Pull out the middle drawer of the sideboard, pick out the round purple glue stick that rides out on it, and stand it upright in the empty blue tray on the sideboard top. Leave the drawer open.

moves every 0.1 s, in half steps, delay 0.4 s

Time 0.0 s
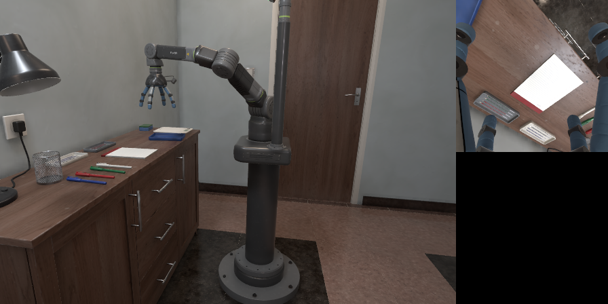C516 R408539609500600500482500402150t500414647i586500647m500586647r414500647e492490575

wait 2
R502496499499498503500
R502488496499496506500
R505480492498492508500
R505470490497488511500
R509464487497484514500e536470501
R510456486496480517500e545460505
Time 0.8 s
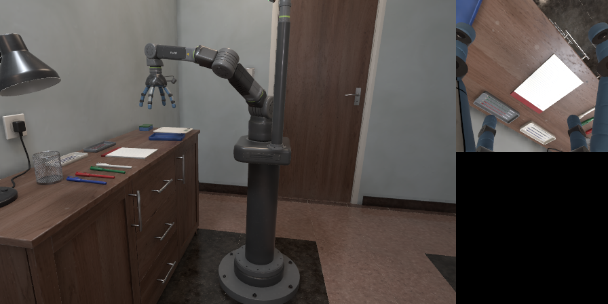C516 R408539609499600500482500402150t500414647i586500647m500586647r414500647e493489575

R515452486496476519500e555454508
R517448485492474521500e561452511
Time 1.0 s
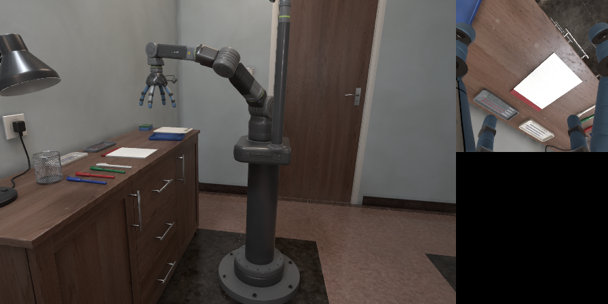C516 R408537608498600499484499401150t500414647i586500647m500586647r414500647e493488575

R520448487492472524500e567448517
R521448489492470524500e573446525
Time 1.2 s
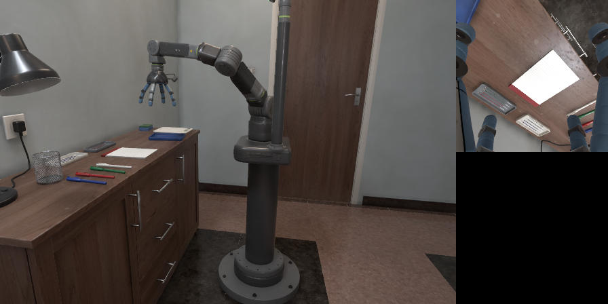C516 R408535607494600499488498401150t500414647i586500647m500586647r414500647e496486575

R524454490490468525500e578444534
R525462491490464525500e577444544
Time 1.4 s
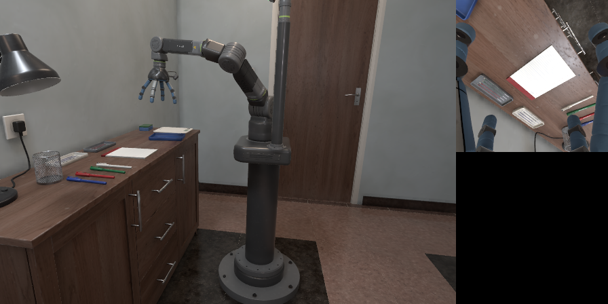C516 R410530606488599496496496400150t500414647i586500647m500586647r414500647e503481575

R529472494488464526500e576446554
R527484495487462525500e574448565
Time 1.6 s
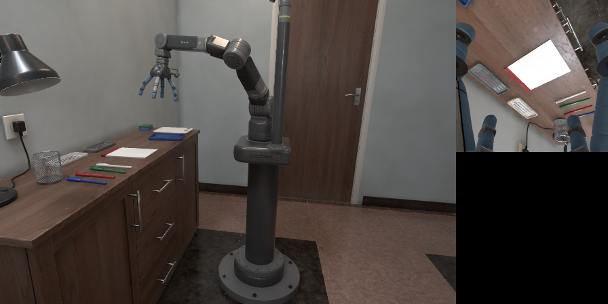C516 R411526605483598493503494400150t500414647i586500647m500586647r414500647e506479576

R527498495488462522500e568452575
R526514493487460520500e559458586
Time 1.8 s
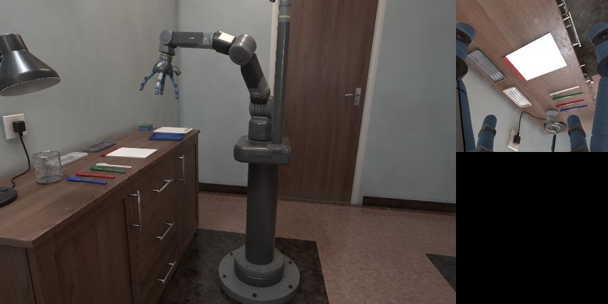C516 R412522604477597489512492401150t500414647i586500647m500586647r414500647e512474579

R527530490486460518500e550462594
R528548485486460516500e539470600
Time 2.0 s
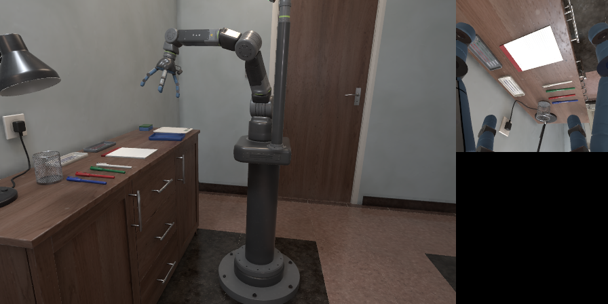C516 R414519603471594483523490403150t500414647i586500647m500586647r414500647e518469583

R528564477487460513500e525476604
R530580469488458510500e512484606
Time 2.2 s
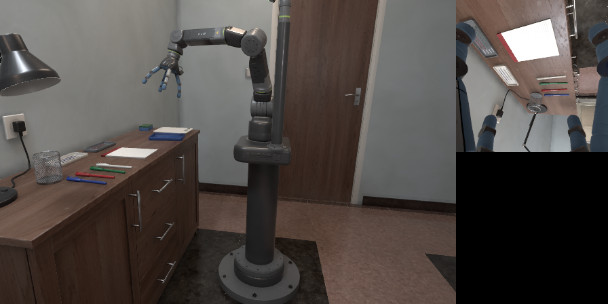C516 R416518602467591476534488407150t500414647i586500647m500586647r414500647e524465588

R532592461488458510500e498492605
R537602453488458507500e487498603
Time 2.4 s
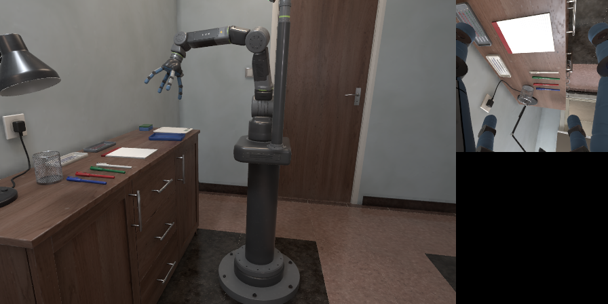C516 R419521601465587467548487413150t500414647i586500647m500586647r414500647e530461600

R542610443489458505500e475504599
R552618437489458502500e464510593
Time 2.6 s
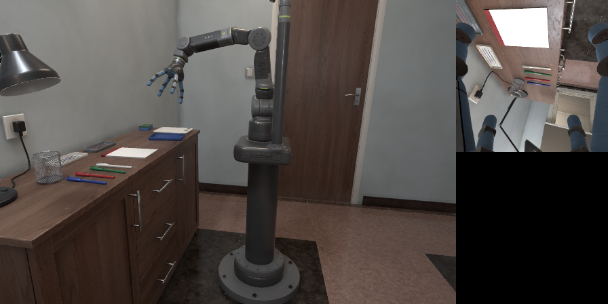C516 R421525600465586462556486418150t500414647i586500647m500586647r414500647e532460604

R559612432491458501500e457516581
R563608432493460500500e452520570
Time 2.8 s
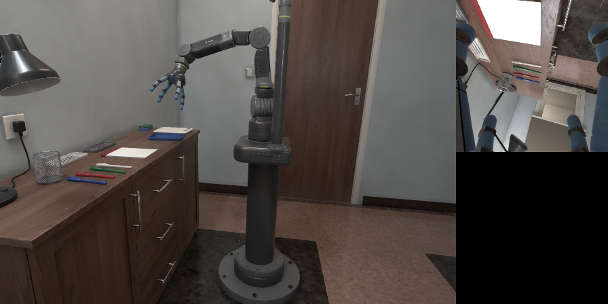C516 R423532597468583454566485426150t500414647i586500647m500586647r414500647e532459613

R568604431493462500500e449522562
R570598435494464499500e448524552
